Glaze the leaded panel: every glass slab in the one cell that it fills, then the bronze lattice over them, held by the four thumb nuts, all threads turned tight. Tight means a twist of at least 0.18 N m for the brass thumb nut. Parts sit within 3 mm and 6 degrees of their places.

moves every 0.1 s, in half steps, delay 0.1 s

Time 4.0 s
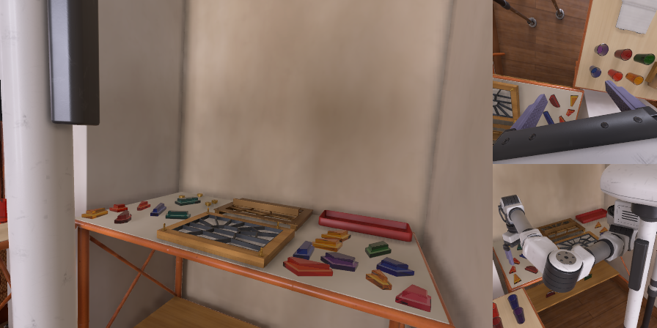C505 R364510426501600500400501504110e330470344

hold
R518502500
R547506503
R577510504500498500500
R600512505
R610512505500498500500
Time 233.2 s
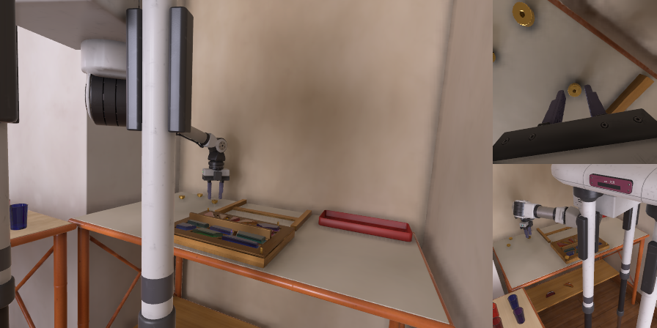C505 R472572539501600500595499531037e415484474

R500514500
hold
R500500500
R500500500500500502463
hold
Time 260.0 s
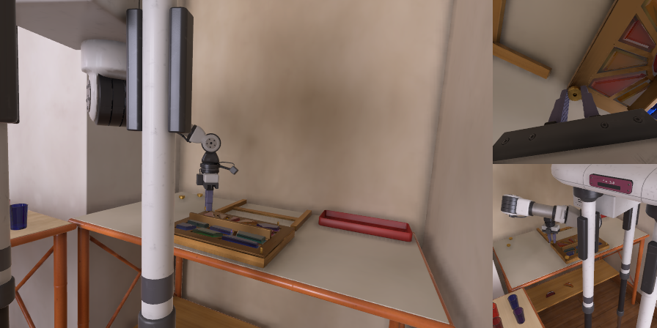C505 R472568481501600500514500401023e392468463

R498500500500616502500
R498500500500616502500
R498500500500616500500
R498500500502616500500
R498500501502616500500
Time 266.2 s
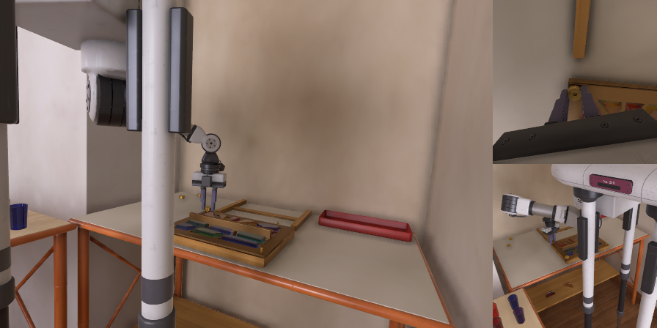C505 R472568481500600500597500476023e393468463

R502500500500606500500
R502500500500606500500
R502500500500608500500
R502500500500608500500
R502500500500606500500
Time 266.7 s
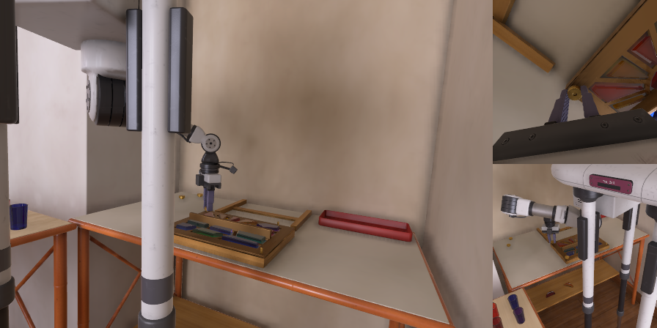C505 R472568481501600500535499406023e392468463

R502500499500606500500
R502502499500608500500
R502502499500608500500
R502502499502606500500
R502502499502606500500
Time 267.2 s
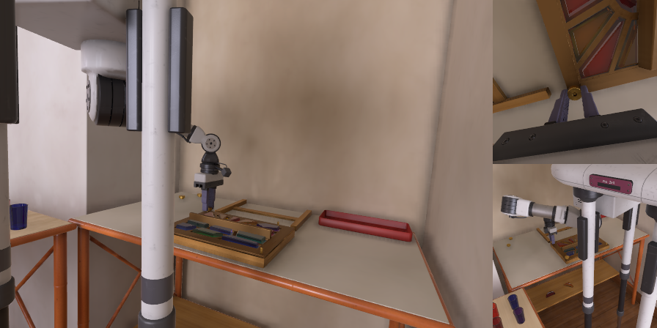C505 R472568481500600499442500418023e392469463

R500502498500608500500
R500502498500608500500
R500502498500608500500
R500502498500586500500
R500502500500544500500
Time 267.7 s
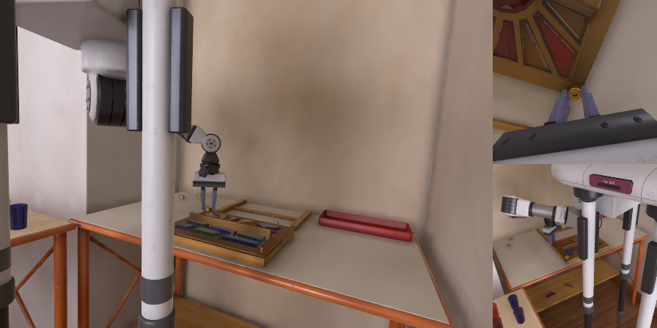C505 R472568481500600500400500500025e392469463

R500500500500514500500
hold
hold
R500500500500502500510
R500500500500500500509
hold
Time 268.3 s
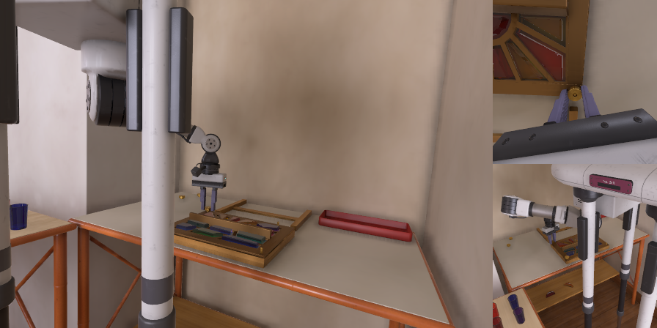C505 R472568481500600500402500520025e392469463

hold
hold
hold
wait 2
R499474504
R492450515
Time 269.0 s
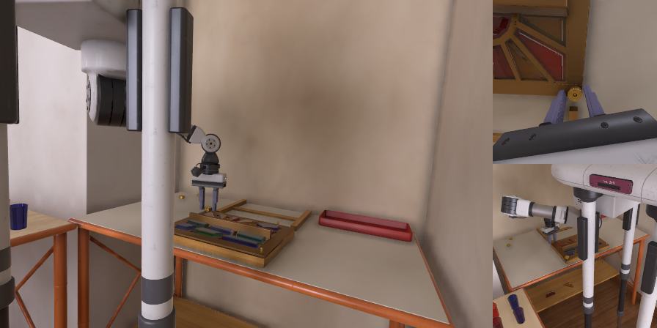C505 R472568481500600500402500519034e392469463

R477454544500488500500
R460474575500474500503
R451490593500458500500
R449496597500448500500
R448500599500442500500
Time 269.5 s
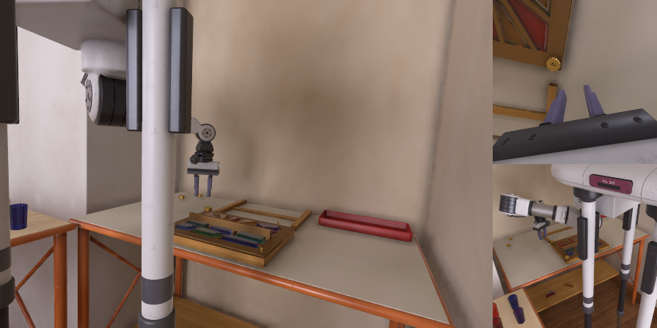C505 R464559497501600500400501497034e388465460

R446500600500440500503
R448500601500440500503
R448500599502442500500
R448500599502442500500
R448500599502440500500
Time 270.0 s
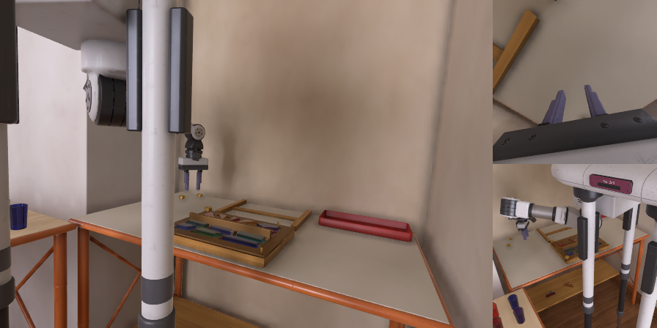C505 R449559524500600500416500446037e389470461

R448500599500440500500
R451504595500444500500
R456520584502456500500
R465536570502468500500
R477546544501484502500
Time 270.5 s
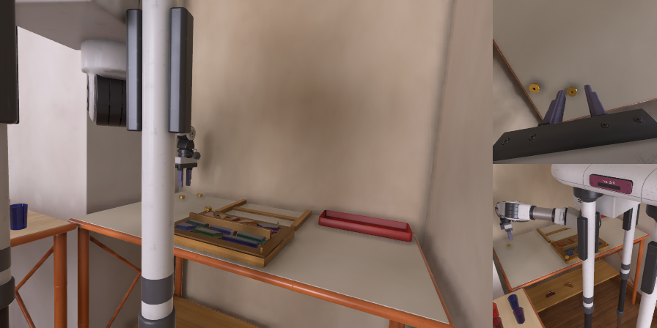C505 R436562548501600500451500413037e398478468

R489548522501494502500
R496532507
hold
hold
hold
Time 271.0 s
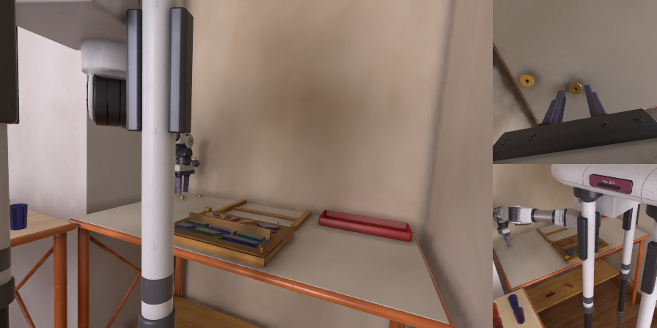C505 R434570552500600500455500411037e403486470

R500512500
R500524498
R500528498
R500522500
R500514500
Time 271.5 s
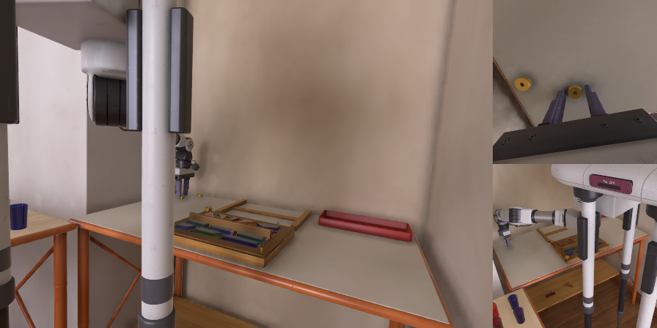C505 R434574552500600500455500411037e404488470

hold
hold
R500500500500500500463
hold
hold
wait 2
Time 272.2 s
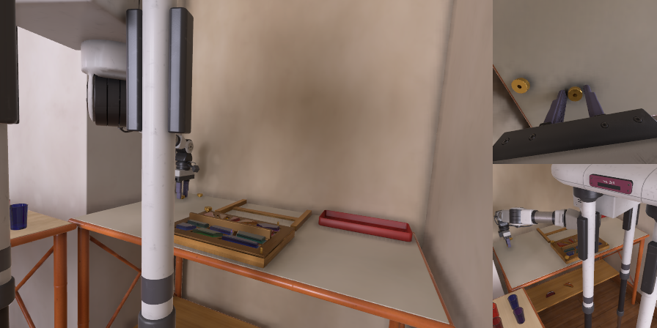C505 R434575552500600500455500411026e404489471

hold
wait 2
R500472500
R502444499
R511422488500494500500
R524422475500484500500
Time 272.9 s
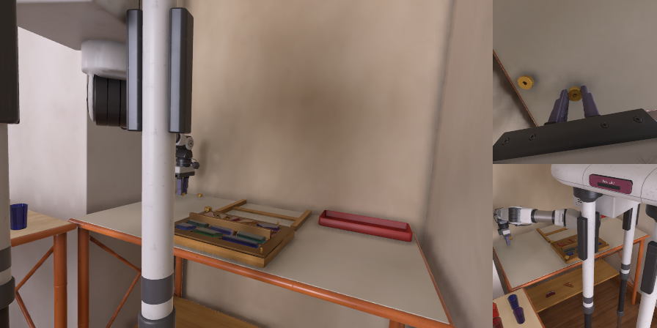C505 R434570552500600500455500411024e403485470

R546440453500466500500
R563466435499450498500
R572488422499438498500e489450487
R574498421500430500500
R576502419500426500500
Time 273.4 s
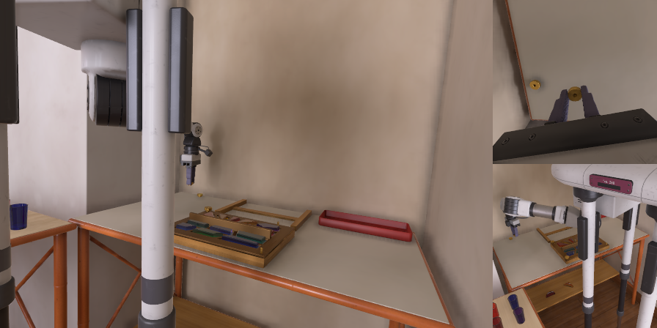C505 R447557539500600500488500401024e398471467

R578502420498424500500
R576500419499424498500
R576500419500424500500e520474501
R576500421500426500500e520484503
R576500421498426500500e521498507
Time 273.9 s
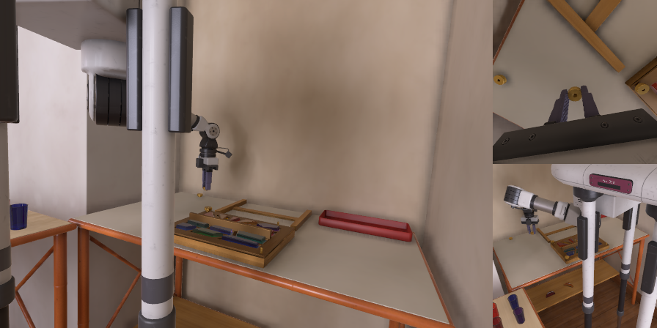C505 R467557517499600500553501415024e402461466

R576500421500424498500e524504510
R578500420500424498500e533496510
R576500419500424500500e534504512
R576500419498424500500e542506514
R576500421498426500500
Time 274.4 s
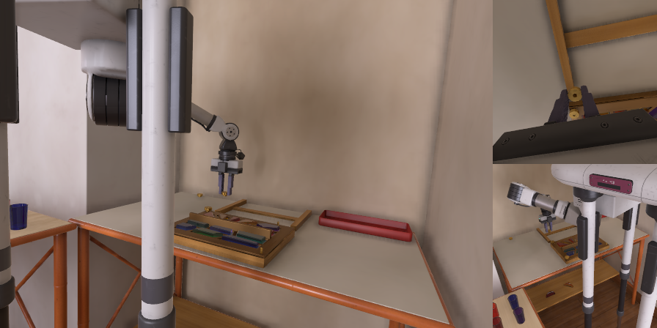C505 R488557496500600500595500468024e410460468

R576500421500426500500
R576500419500424498500e555510513
R576500419500424498500e555518513
R576500421499426498500
R576500421500428500500
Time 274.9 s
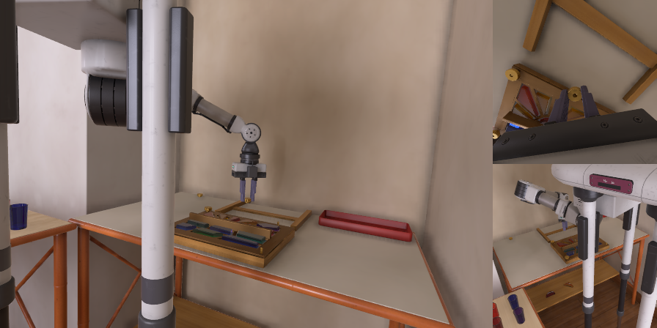C505 R508557475500600500594500534024e424461472

R576500419500440500500
R574500423500454500500
R563498435499472498500
R549498450499486498500
R527500471
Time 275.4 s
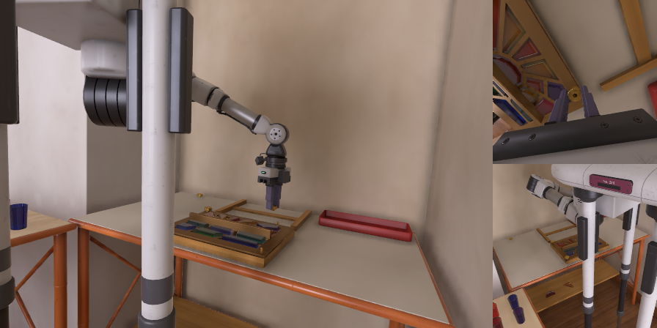C505 R527557456500600500568500574024e446460471

hold
R500500500
hold
R500502500
R498514500500500502500
